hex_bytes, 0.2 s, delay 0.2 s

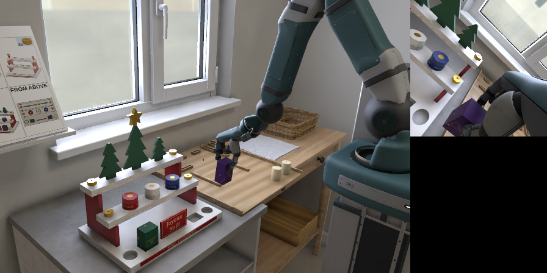R 78 466 1022, -6 100 5, -74 -8 66, 18, tips 15 23 124, 16 67 126, 6 45 63. Base. Camera 1439, 1 35 94, 100 -3 0

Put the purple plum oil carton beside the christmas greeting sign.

800800800800800800F6A80C8037FE8008008008008008009F5800800
